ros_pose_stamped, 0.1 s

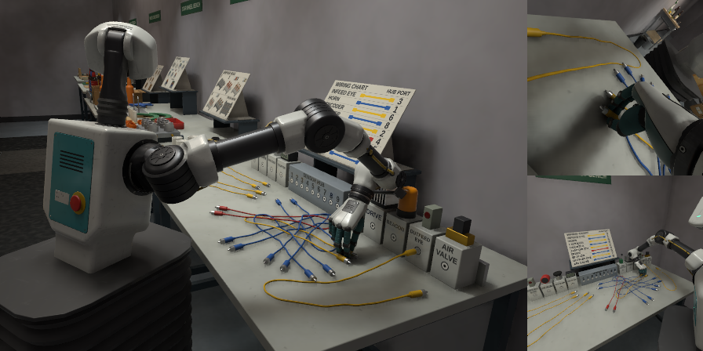R 440 -452 14, 0 0 -100, -98 21 0, 10, tips 15 34 124, 23 59 125, 6 58 125, -10 40 64, -21 39 58. Base. Camera -526 -777 522, 81 51 -29, 54 -84 3
pose: {position: {x: 0.4403, y: -0.4516, z: 0.0145}, orientation: {x: -0.630, y: 0.777, z: 0.000, w: 0.002}}
gripper: {position: 0.0100}
thumb: {thumb_x: 0.0150, thumb_y: 0.0336, thumb_z: 0.1241}
index: {index_x: 0.0235, index_y: 0.0593, index_z: 0.1253}
middle: {middle_x: 0.0059, middle_y: 0.0578, middle_z: 0.1248}
ring: {ring_x: -0.0095, ring_y: 0.0398, ring_z: 0.0638}
little: {little_x: -0.0214, little_y: 0.0394, little_z: 0.0577}
base: {forward: 0.0000, left: 0.0000, turn_left: 0.000}

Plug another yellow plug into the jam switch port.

pose: {position: {x: 0.4406, y: -0.4516, z: 0.0125}, orientation: {x: -0.630, y: 0.776, z: 0.000, w: 0.004}}
gripper: {position: 0.0000}
thumb: {thumb_x: 0.0172, thumb_y: 0.0547, thumb_z: 0.1166}
index: {index_x: 0.0221, index_y: 0.0490, index_z: 0.1218}
middle: {middle_x: 0.0055, middle_y: 0.0495, middle_z: 0.1209}
ring: {ring_x: -0.0095, ring_y: 0.0399, ring_z: 0.0608}
little: {little_x: -0.0203, little_y: 0.0394, little_z: 0.0557}
base: {forward: 0.0002, left: -0.0001, turn_left: 0.001}
